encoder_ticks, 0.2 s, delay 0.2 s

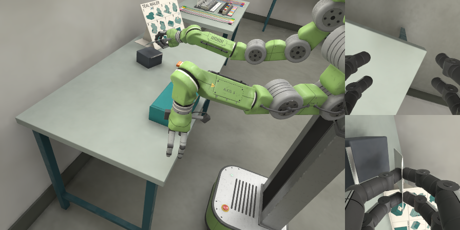R joints -3 19 39 40 -21 -48 50, 813 -256 978, 83 -33 -44, 41 -16 90, 0, tips 18 -5 146, 18 6 146, -18 6 146, -18 -6 145. L joints 28 -12 88 31 52 -137 -49, 470 402 938, 0 0 -100, -30 95 0, 83, tips 19 50 147, 18 -49 146, -18 -50 146, -18 50 147. Torso joints 719. Base. Camera 366 921 1506, 18 -74 -65, -93 -35 13
2019,2260,2487,2508,1805,1505,2622,0,18,-5,146,18,6,146,-18,6,146,-18,-6,145,2364,1909,3053,2401,2635,492,1496,83,19,50,147,18,-49,146,-18,-50,146,-18,50,147,719,0,0,2048

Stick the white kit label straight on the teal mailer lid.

2015,2259,2487,2510,1800,1502,2627,0,18,3,142,18,-7,140,-18,-9,139,-18,6,139,2368,1915,3047,2399,2636,494,1490,83,19,50,147,18,-50,146,-18,-50,146,-18,50,147,719,0,13,2047
